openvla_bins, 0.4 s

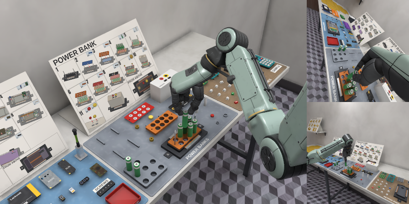R 101 26 1036, 2 77 63, -100 3 -1, 4, tips 19 39 148, 22 70 150, 8 54 76, -13 52 67. Base. Camera 1665, -3 -77 -64

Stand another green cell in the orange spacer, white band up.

133 145 148 128 126 126 0 128 128 128 128 128 128 128 128 128 128 128 128 128 128 128
